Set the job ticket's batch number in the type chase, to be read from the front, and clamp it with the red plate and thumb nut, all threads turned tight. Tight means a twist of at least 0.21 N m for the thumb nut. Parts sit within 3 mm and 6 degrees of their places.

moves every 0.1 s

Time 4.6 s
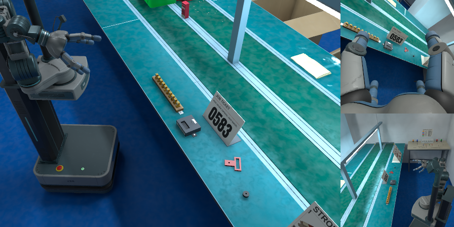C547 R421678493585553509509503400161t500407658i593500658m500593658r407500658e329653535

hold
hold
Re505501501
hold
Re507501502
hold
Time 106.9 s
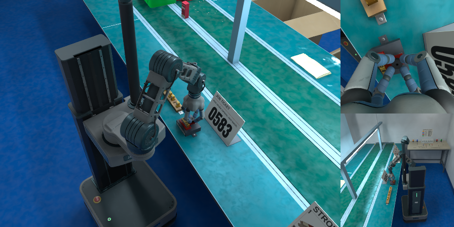C547 R532780505500600500577500436024t500478658i521500658m500522658r478500658e500667462

R500500500500539500500t500505497i493500496m500492496r507500496
R500500499500548500500t500510495i486500493m500485492r515500493
R500501500500549500500t500513493i482500490m500481489r519500490
R500500500500549500500t500511495i484500492
R499501500500546500500m500482491
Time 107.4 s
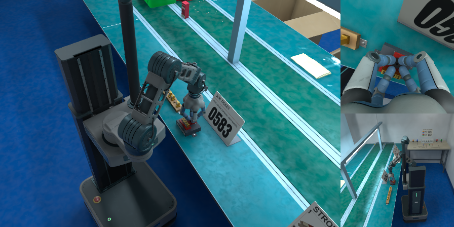C547 R532780505500600500502500400012t500484655i513500653m500515654r484500654e499667462

R500502500500530500500t500507497i492500496m500488494r512500494
R500504500t500502499i494500497m500493497r506500497
Ri492500496m500491496r508500496
Rt500504498m500490495r509500495
R500504500i491500495
R500500500t500501500i496500498m500495498r505500498
R500496500499497500500t500495502i504500501m500503501r497500501
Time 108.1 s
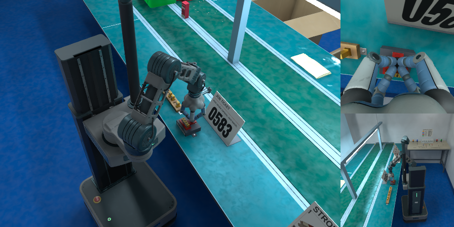C547 R532779504500600500485500401010t500485654i514500654m500514654r485500654e498667461

R500495500500478500500t500490503i510500503m500510503r491500503
R500496501500457500500i511500504m500511504r490500504
R500499500500447500500m500509503r492500503
R500500500500445500500m500504501
R499500500500445500500r499500500
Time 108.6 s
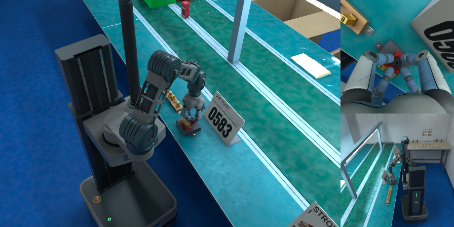C547 R532778505500600500554500416030t500476657i524500657m500524658r476500658e498666461

R500500500500445500500
R500500500500446500500
R500500500500449500500
R500503500500467500500e499504500
R500506500
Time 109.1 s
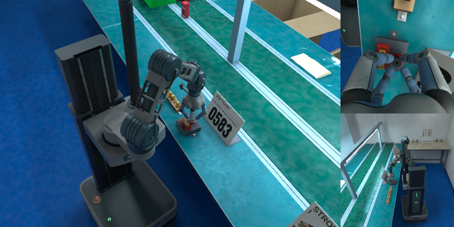C547 R532779505500600500599500488030t500476657i524500658m500525657r476500657e499666461

R499507499
R500507500
hold
R500501500
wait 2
R500500500500501500500t500504500i495500500m500495500r505500500
